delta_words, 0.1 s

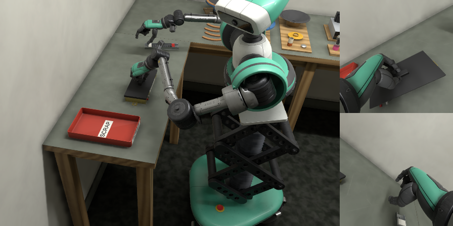R -110 936 1656, -46 89 1, -89 -46 3, 33, tips 15 13 124, 15 80 125, 7 43 74, -10 40 66, -22 39 60. L -103 995 1377, 5 97 24, 98 0 -19, 9, tips 15 -34 124, 23 -58 125, 6 -59 125, -10 -40 62, -21 -40 55. Base. Camera 1850, 2 66 75, 100 -3 0

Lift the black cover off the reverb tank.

R right 0 open 1t500500500i500500500m500500500r500500500l500500500 L up 7 tipaway 0 close 9t507454471i495526487m498523486r500500497l500500498 B500500500
